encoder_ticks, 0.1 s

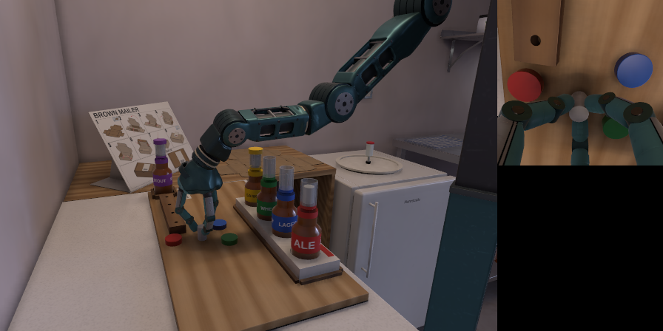R joints -64 42 46 -19 -52 -149, 362 507 963, 0 0 -100, -77 -64 0, 16, tips 0 -16 152, 12 7 152, -16 9 152. Torso joints 834. Base. Camera -162 963 1314, 62 -73 -28, -77 -64 0
1322,2527,2568,1826,1457,354,16,0,-16,152,12,7,152,-16,9,152,834,0,0,2048

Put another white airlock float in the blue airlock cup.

1319,2511,2639,1837,1404,334,1,0,-7,148,1,0,145,-4,3,146,834,0,0,2048
